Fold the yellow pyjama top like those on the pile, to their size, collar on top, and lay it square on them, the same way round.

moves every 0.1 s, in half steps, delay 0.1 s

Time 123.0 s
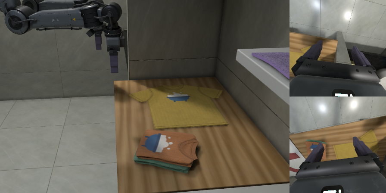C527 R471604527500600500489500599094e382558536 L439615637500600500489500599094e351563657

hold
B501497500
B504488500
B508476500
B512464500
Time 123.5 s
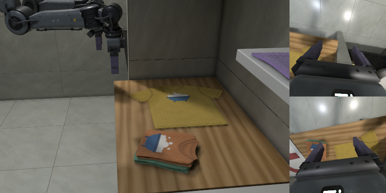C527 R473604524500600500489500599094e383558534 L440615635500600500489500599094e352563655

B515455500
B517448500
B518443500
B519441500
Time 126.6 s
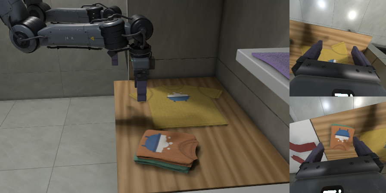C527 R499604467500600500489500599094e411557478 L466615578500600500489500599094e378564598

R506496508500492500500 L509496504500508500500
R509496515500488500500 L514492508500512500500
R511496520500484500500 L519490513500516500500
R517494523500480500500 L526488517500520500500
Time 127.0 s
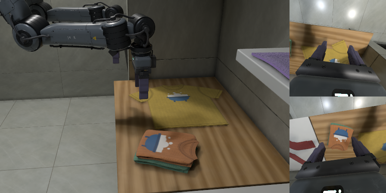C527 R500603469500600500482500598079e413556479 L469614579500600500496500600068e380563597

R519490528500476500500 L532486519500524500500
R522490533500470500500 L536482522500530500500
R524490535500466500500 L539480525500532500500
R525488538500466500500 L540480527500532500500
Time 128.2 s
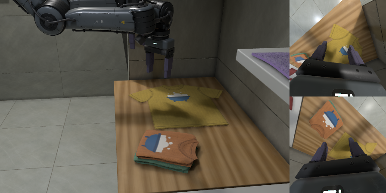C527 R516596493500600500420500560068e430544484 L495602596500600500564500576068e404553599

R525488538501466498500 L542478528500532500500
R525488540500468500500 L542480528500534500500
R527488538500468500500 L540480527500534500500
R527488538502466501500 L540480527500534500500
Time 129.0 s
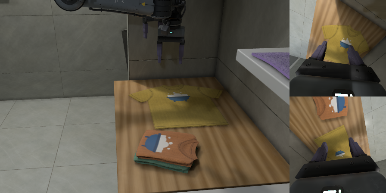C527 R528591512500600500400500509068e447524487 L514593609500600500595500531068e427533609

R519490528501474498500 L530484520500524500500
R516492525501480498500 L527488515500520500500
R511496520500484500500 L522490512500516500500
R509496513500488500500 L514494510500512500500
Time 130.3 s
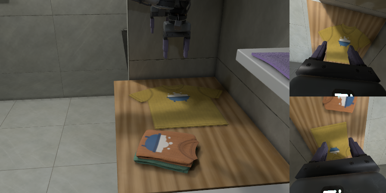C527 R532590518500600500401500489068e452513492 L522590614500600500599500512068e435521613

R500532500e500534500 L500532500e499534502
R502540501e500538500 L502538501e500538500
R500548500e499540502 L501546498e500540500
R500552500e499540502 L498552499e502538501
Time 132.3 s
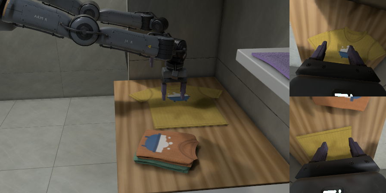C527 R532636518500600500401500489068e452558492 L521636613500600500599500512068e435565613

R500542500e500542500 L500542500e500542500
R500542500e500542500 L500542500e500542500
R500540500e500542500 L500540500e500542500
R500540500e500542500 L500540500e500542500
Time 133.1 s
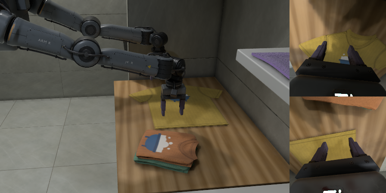C527 R532655518500600500401500489068e452577492 L521655613500600500599500512068e435584613

R500518500e501526498 L500518500e500526500
R500510500e500510500 L500510500e500510500
L502504501
hold
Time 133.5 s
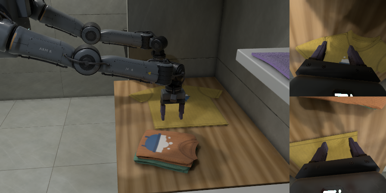C527 R532659518500600500401500489068e452583492 L521659613500600500599500512068e435590613

R500502500
hold
hold
R500504500 L500504500
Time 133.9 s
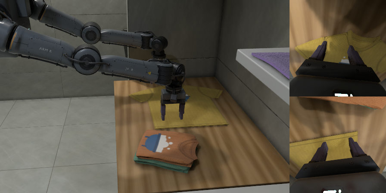C527 R532659518500600500401500489068e452582492 L521659613500600500599500512068e435590613

R500508500 L499508502
R500514500 L499512502
R502516501 L501516502
R501518502 L501518502501500498500
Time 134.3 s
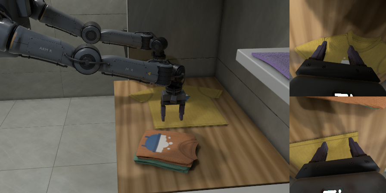C527 R532661518500600500401500489068e452582492 L521661614500600500599500511068e435589613

R501520502e496508507 L499520502
R499520502 L499522502
R499520502 L501518502
R504518501 L502516501
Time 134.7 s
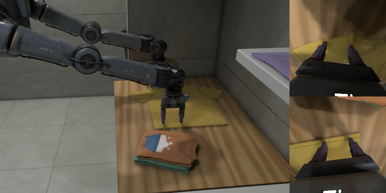C527 R532665518500600500401500489068e452582494 L521665614500600500599500511068e435589613

R502518501 L502518501
R499514502e492510506 L499514502
R500508500e495512503 L499508502
R500506500e496506501 L499506502
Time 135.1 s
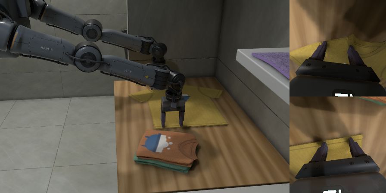C527 R533668519500600500401500489068e451582496 L522668614500600500599500511068e436587612

Re498500501
hold
hold
R498504499500500500494 L498504499500500500494
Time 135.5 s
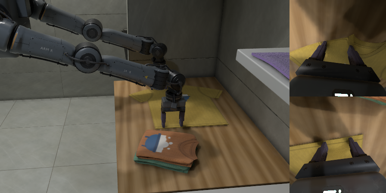C527 R533669519500600500401500489068e451582496 L522668614500600500599500511068e437586612

hold
hold
hold
hold
hold
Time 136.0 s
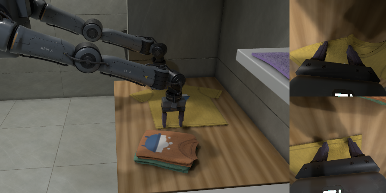C527 R533668519500600500401500489062e451582496 L522668614501600500599499511062e437586612

R498504499500500500494 L496504501500500500494
hold
hold
hold
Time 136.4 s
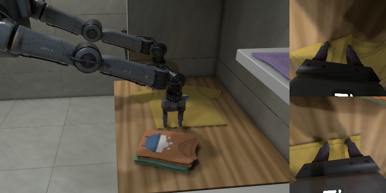C527 R533668519500600500401500489056e451582497 L522668614501600500599499511056e436587612

R496504499500500500494 L498504501499500502494
hold
L496504499500500500500
hold
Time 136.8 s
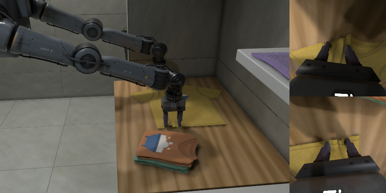C527 R533668519500600500401500488050e451583496 L522668615500600500599500511050e437585612

hold
hold
R496504499500500500495 L496504499500500500495
hold
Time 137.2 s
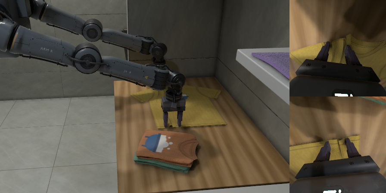C527 R533668519500600500401500488050e451583496 L522668615501600500599499511050e437586612

hold
hold
hold
hold
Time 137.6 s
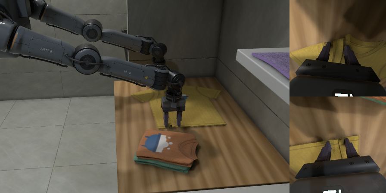C527 R533668519500600500401500488046e451584496 L522668614501600500599499511045e436587612

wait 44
R498504499500500500494 L498504499500500500494
hold
hold
hold
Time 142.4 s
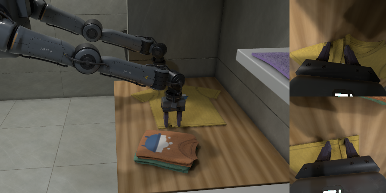C527 R533668519500600500401500488046e451583496 L522668614501600500599499511041e436587612

hold
hold
R496504499500500500494 L496504501499500502494
hold
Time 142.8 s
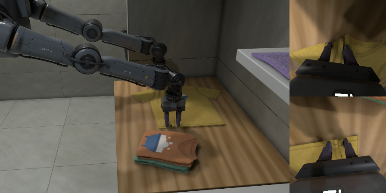C527 R533668519501600500401501488034e451584496 L522668615501600500599500511034e437586612

hold
hold
R497504497500500500495 L498504499502500501494
hold
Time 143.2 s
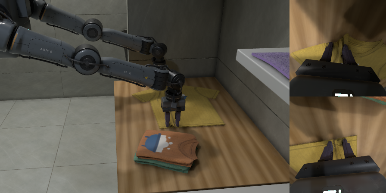C527 R533668519501600500401501488029e451584496 L522668615500600500599500511028e437586612

L496504499500500500500
hold
hold
hold
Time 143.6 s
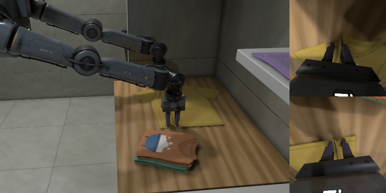C527 R533668519501600500401501488029e450585495 L522668615501600500599499511028e437586612

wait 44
R499504498499500502494 L496504499500500500495
hold
hold
hold
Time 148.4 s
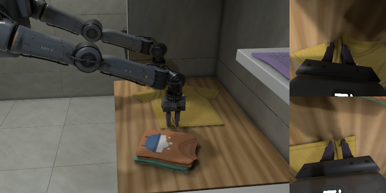C527 R533668519500600500401500488023e451582497 L522668615501600500599499511027e436587612

R496504499
hold
hold
R496504499500500500494 L498504501499500502494
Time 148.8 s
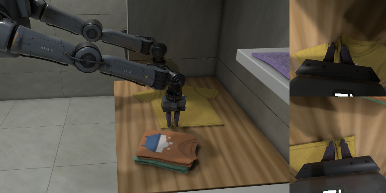C527 R533668519500600500401500488023e451582496 L522668614501600500599499511023e436587612

hold
L496504499500500500500
hold
hold
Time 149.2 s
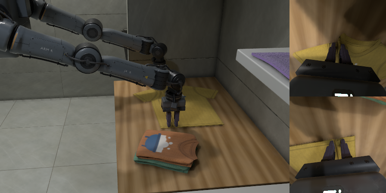C527 R533668519500600500401500488017e451583496 L522668615501600500599499511017e437586612

hold
R497504497500500500494 L496504499500500500494
hold
hold
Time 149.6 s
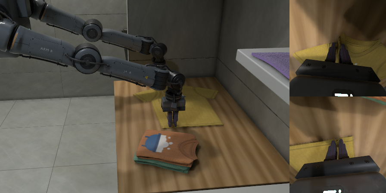C527 R533668519501600500401501488012e451583496 L522668615501600500599499511017e436587612

hold
hold
hold
R497504497500500500496 L496504499499500502497
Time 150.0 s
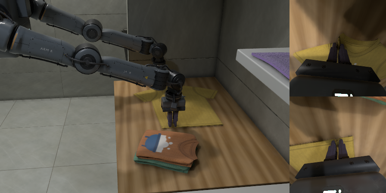C527 R533668519501600500401501488012e451583496 L522668614501600500599499511011e436587612

L496504499499500502497
L498504499500500500497
hold
hold
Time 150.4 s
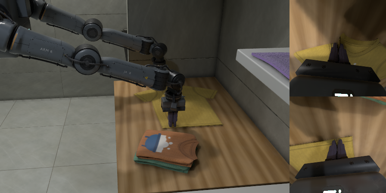C527 R533668519501600500401501488007e451584495 L522668614501600500599499511008e437586612

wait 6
R498500499 L498500499
hold
hold
hold
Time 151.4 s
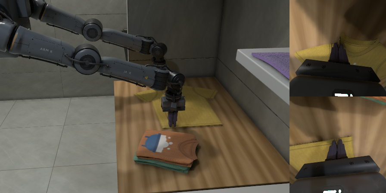C527 R533668519501600500401501488007e451584496 L522668614501600500599499511006e437586612

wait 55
R498502499 L498502499
hold
hold
hold
R498494499e499494498 L498494499e500492500
R498480499e499482498 L498480499e500480500
R501466498e499470498 L500466500e500468500
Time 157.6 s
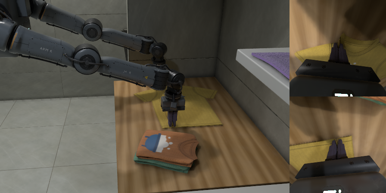C527 R532667519501600500401501488007e451583495 L522667614501600500599500511006e437586612

R502456501e497468495 L502456501e498466501
R500452500e497470495 L500452500e497468503
R498458499e499466496 L498458499e498466501
R498462499e501464498 L498462499e500462500
